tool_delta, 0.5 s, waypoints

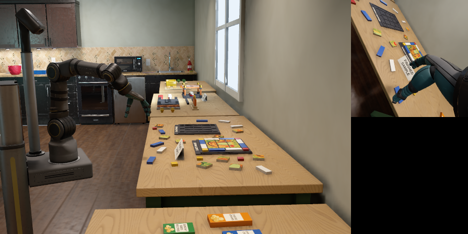R -172 284 1541, 0 100 0, 91 0 41, 81, tips 13 -10 103, 18 89 104, 3 90 105. Base. Camera 476, 0 19 98, 100 1 0

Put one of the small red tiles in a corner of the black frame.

R501500500500500500500 B527481476
